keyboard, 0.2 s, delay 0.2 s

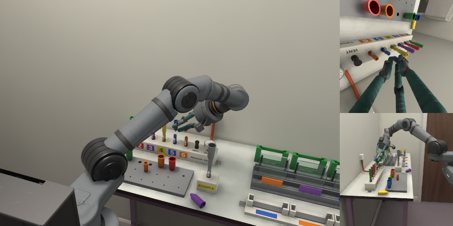R 49 679 1073, -62 66 42, -76 -37 -53, 19. Base. Camera 1641, 1 50 87, 100 -2 0

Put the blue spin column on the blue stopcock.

> f7 w1 x11
